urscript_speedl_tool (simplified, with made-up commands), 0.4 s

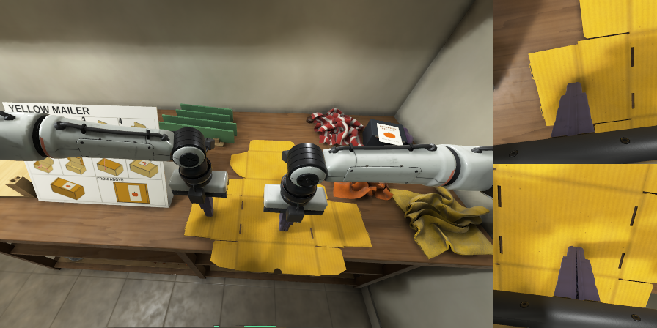R 105 505 215, 0 100 1, 100 0 -7, 0. L -110 508 261, 0 100 0, 100 0 -6, 0. Base. Head 0 49. Camera 533, 0 75 66, 100 0 0

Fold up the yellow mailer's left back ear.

right: speedl(in_tool([0.154, 0.199, -0.037, 0.00, 0.00, 0.00]), a=5)
right: rq_move(245)
left: speedl(in_tool([0.109, 0.011, -0.038, 0.00, 0.00, 0.00]), a=5)
left: rq_move(255)
set_base([0.000, 0.000, 0.000])
set_head([0.00, 0.00])
